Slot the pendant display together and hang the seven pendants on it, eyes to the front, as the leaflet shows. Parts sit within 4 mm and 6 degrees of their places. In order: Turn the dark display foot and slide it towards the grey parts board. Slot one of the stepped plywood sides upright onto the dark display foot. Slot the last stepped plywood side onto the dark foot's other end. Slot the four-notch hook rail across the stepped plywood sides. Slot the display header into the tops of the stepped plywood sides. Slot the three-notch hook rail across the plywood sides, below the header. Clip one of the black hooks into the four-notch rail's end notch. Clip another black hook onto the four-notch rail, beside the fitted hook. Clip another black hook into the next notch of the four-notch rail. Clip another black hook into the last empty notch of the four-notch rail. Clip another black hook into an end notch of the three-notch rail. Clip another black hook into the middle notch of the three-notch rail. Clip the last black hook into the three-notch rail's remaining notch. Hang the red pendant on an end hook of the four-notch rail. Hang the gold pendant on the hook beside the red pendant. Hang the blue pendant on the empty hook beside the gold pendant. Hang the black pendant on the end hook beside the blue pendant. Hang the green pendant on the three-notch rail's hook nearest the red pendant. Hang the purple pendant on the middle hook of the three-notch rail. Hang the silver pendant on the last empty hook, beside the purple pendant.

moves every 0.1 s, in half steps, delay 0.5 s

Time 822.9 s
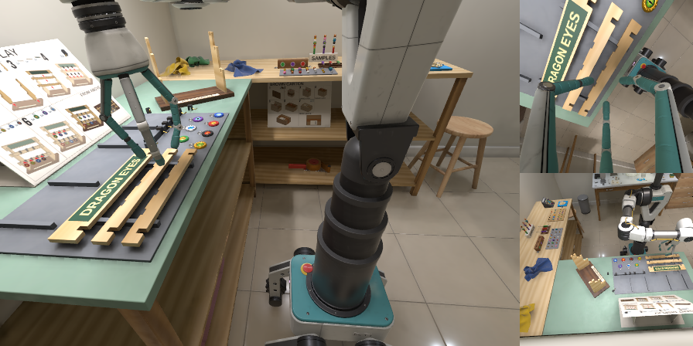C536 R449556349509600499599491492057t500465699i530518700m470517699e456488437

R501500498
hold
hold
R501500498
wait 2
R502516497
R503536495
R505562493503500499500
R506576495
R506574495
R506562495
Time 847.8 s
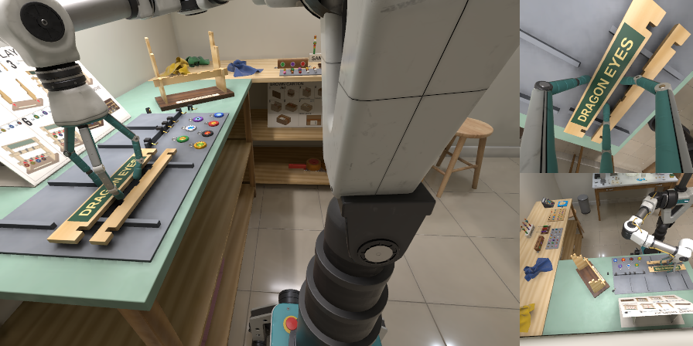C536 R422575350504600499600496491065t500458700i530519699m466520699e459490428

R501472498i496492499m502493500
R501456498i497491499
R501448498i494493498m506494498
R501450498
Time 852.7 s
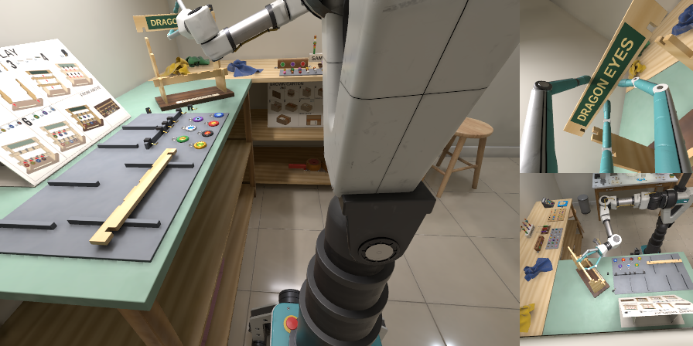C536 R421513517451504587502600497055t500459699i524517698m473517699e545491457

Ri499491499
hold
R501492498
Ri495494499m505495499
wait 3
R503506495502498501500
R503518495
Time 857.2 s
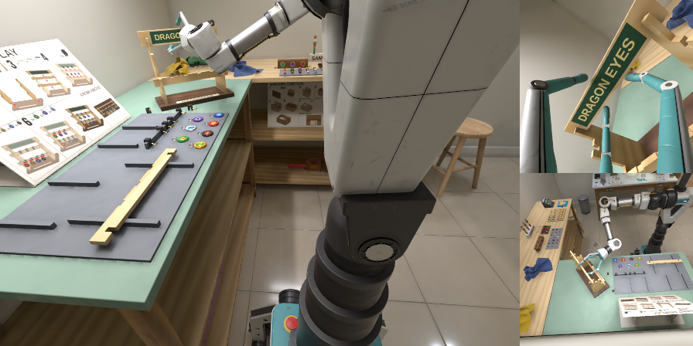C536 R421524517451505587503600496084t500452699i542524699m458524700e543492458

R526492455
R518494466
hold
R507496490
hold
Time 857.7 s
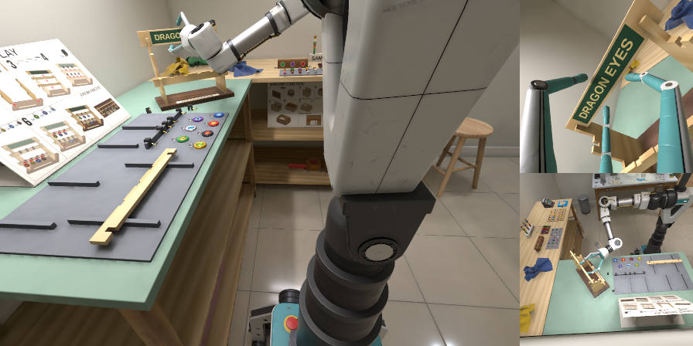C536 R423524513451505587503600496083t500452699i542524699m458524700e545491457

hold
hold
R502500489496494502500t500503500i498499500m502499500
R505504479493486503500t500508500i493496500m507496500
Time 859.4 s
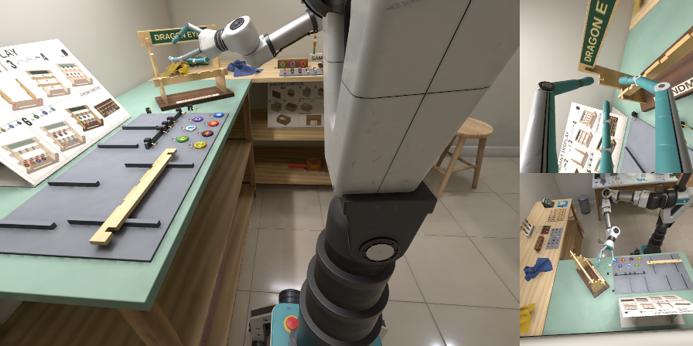C536 R424534479410523537511595469058t500465700i531518700m470518699e577494446

R486526321483432443500e381434557
R491524310492442434500e364442555
R496522304500452430500e346464548
R505518298511464427500e335486540
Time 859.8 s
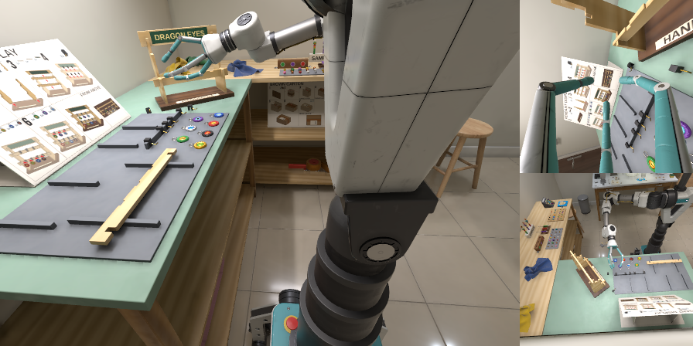C536 R423543453409540492540584464058t500465700i531518700m470518699e575499446

R511514295521476427500
R520510296532488428500
R525506299542498432500
R531504306549506439500e232498467
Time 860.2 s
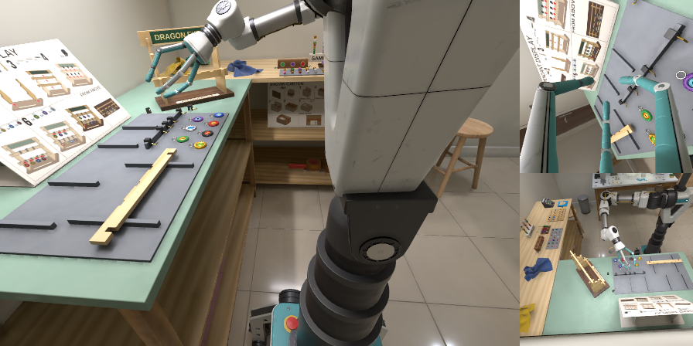C536 R422549423433562458573564477058t500465700i531518700m470518699e556490455

R534502312553510447500e220484435
R534502332552512456500
R533500356548512465500
R528500388537510474500
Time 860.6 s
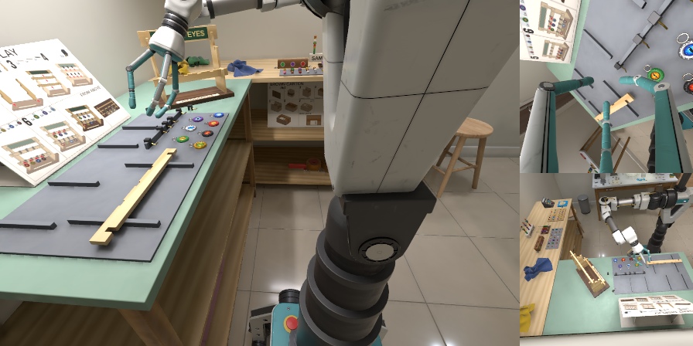C536 R426554391468585459594532494058t500465700i531518700m470518699e525490458

R522500421527506482500
R515500452517504490500
hold
hold
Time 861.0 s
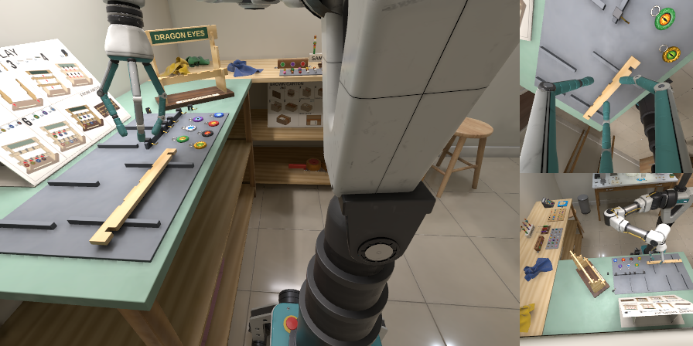C536 R433556365494599484600505495058t500465700i531518700m470518699e482488446

R503498495
hold
hold
hold
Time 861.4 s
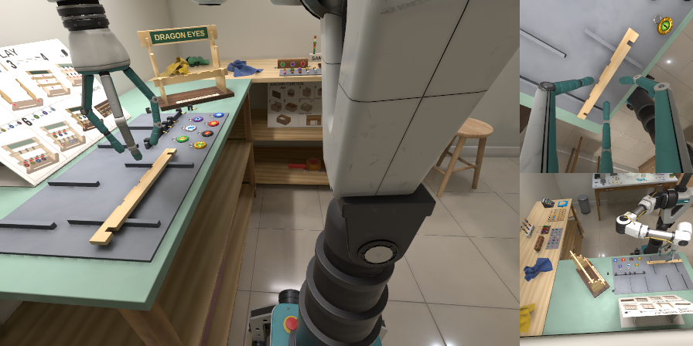C536 R436556353503600499600497492058t500465700i531518700m470518699e467486436

hold
hold
hold
hold
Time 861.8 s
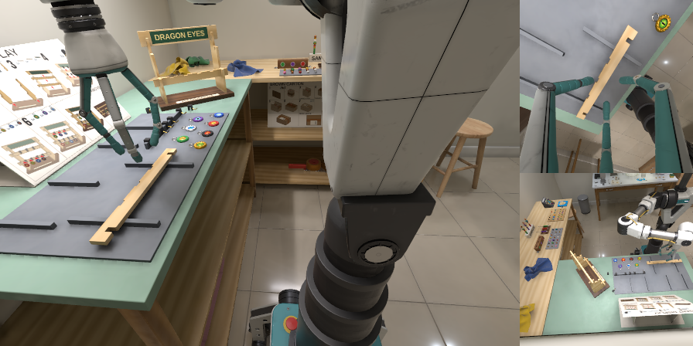C536 R437556353504600500600496491058t500465700i531518700m470518699e466485435

R502500497
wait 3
R501516498
R503536499
R503562499
R503578499
R501574498499500502500e507530505
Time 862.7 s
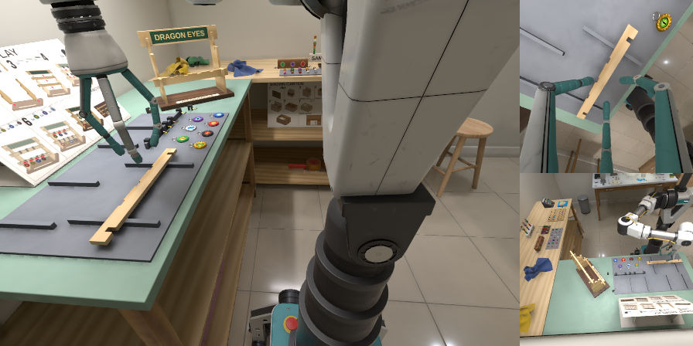C536 R437556353504600500600496491058t500465700i531518700m470518699e466486435

R504564498
R504548498
R504538498
R502524497
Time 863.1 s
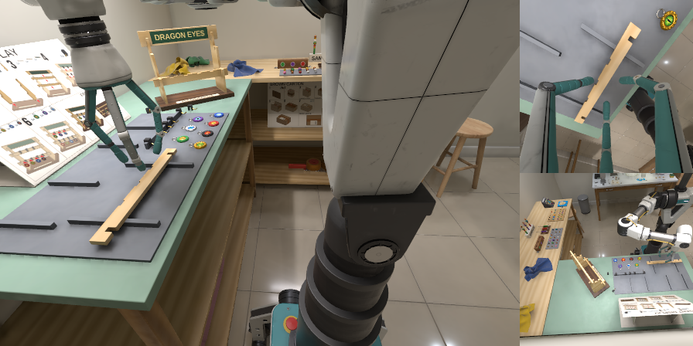C536 R437564353504600500600496491058t500465700i531518700m470518699e466489435

R501512498
hold
Rt500504500i497498500m502499501
Rt500506500i495497500m504498501
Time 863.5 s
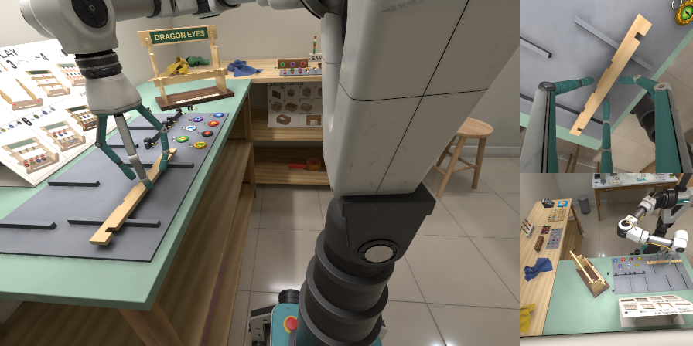C536 R437573353503600500600497491058t500465700i531518700m470518699e466493435

Rt500506500i495497500m504497500
Rt500506500i495497500m505497500
Rt500506500i495497500m505497500
Rt500506500i495497500m505497500
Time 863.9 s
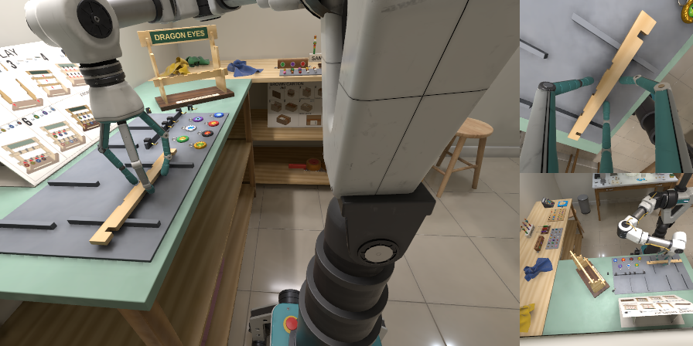C536 R437575353503600500600497491056t500466700i530518700m470518699e466494435

Rt500501500i495497500m505497500
Ri500499499m505496499
Rm505496499
Rm505496499
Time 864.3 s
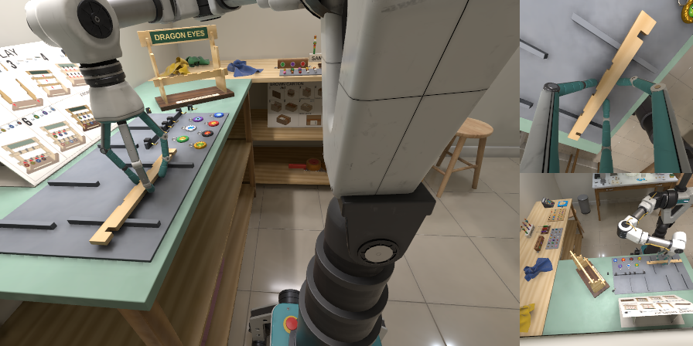C536 R437575353503600499600497491041t500474700i523514700m476514700e466494435

Rt500502499
Rt500505499i497498500
Rt500510497i492495498m506495497
Rt500512497i490494497m509493497
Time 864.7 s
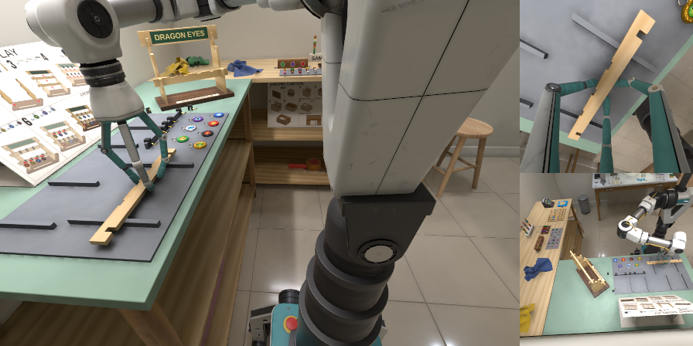C536 R437575353503600499600497491037t500474700i522513699m480512700e466494435

R502496497m508492497
R502486497t500509498i497494499
R502472497m504491498
R501458498i499494500m503491498
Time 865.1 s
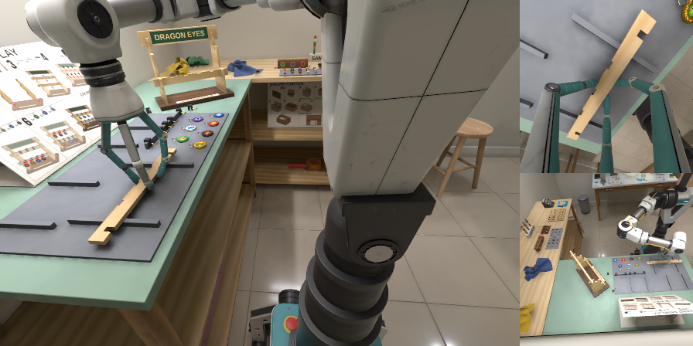C536 R437575353503600499600497491033t500475700i520513699m483512699e466494435

R501448498
R503450499i499494499m502490498
R501458498
hold
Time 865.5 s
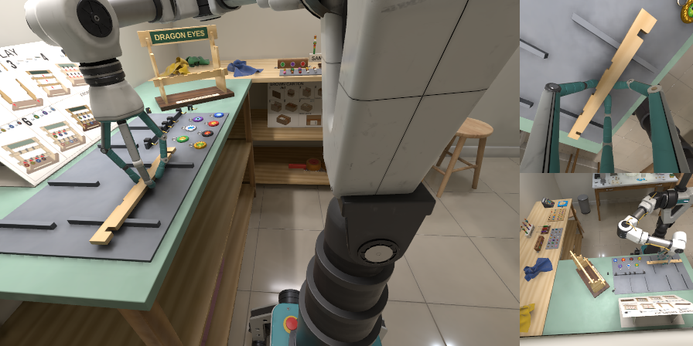C536 R437574353503600499600497491029t500475700i516512698m486511699e466493435

R501486498t500511497i501494499m502491498
hold
hold
R502496497
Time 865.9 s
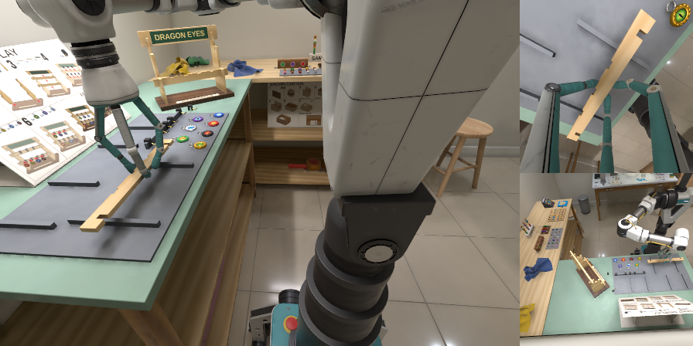C536 R437567353503600499600497491029t500474700i516511698m486510699e467490436

hold
R502496501i501493499m501491498
R500492514495498504500
R497486537487496508500
R493476568477492516500
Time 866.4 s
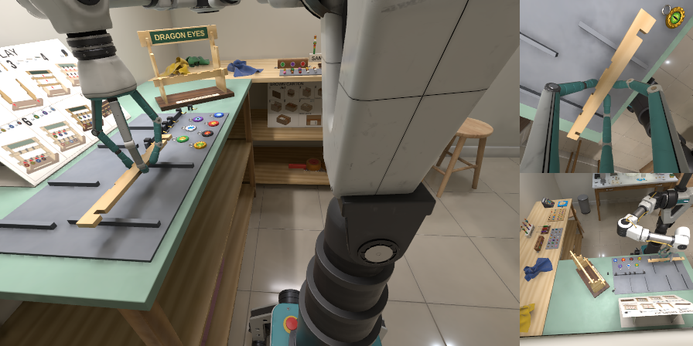C536 R437565353503600499600497491029t500474700i516511698m486510699e467490436

R490466600469488525500
R486456631462484537500
R487450654457484546500
R487446672457484556500
R488446685460488562500
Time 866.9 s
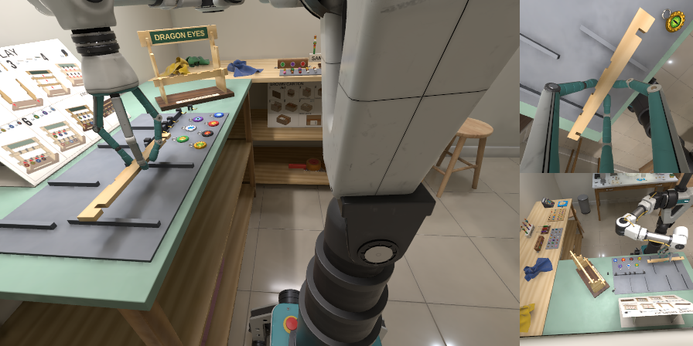C536 R436564357500600494600500493029t500474700i517510698m486510698e474490441

R489446693466494571500e781484500
R491450697471504577500e751490473
R496452698480516583500e727504454
R501456697487530583500e698530441
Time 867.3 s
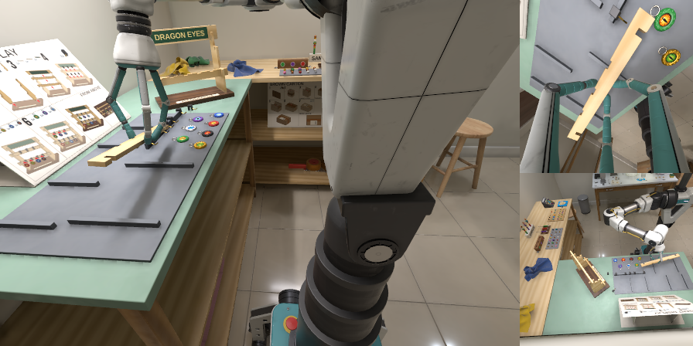C536 R432557377481594471598519500029t500474700i517510698m486510698e512491457

R509460685499544579500e673554431
R515462673506556572500e650578426
R520460656515564563500
R521458643520572552500
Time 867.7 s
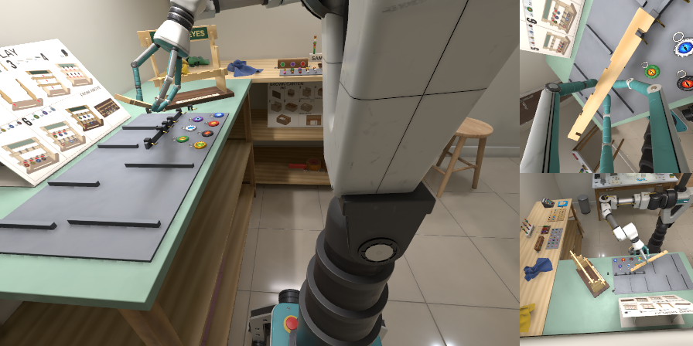C536 R428548405450574455584554494029t500474700i517510698m486510698e552489456

R521456636526576544500
R519452629531578536500
R516448625535578531500e492398509
R513448623539580524500e453394531
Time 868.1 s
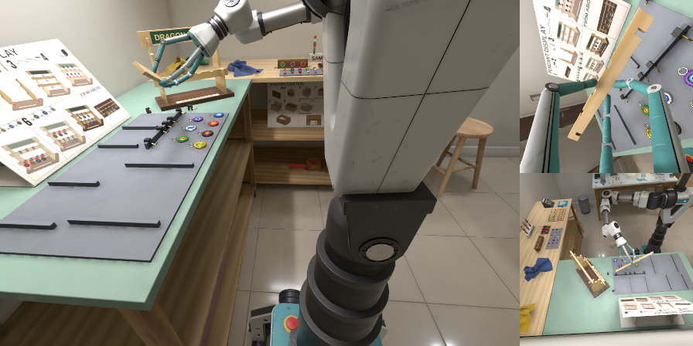C536 R427540435416546473552582477029t500474700i517510698m486510698e577497445

R509456622541582518500
R504466626540584513500
R501482629536584508500
R497494629531580504500
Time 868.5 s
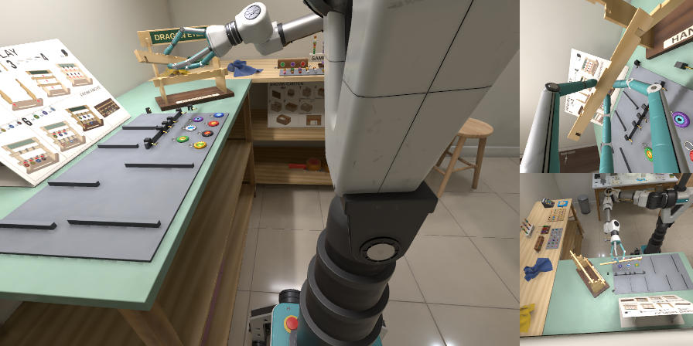C536 R429532459405528516523594475029t500474700i517510698m486510698e585491441

R494504619524572504500
R491510605517562504500
R491510584511548505500
R492508562507536505500
